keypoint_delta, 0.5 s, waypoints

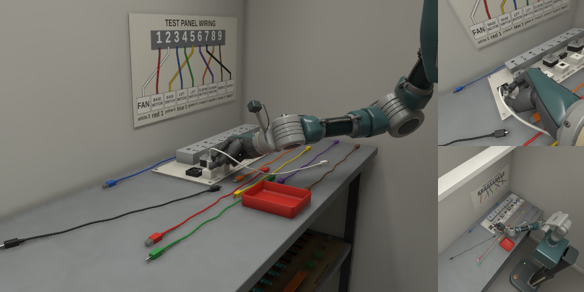R -13 353 1048, -77 61 -15, -22 -3 97, 0, tips 16 36 124, 20 57 126, 6 45 63, -10 43 56, -22 42 50. Base. Camera 399, 0 28 96, 100 -1 0

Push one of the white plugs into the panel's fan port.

R499499500502502500502502500t500502499i500498499m500500500r500499500l501499501 B500500500
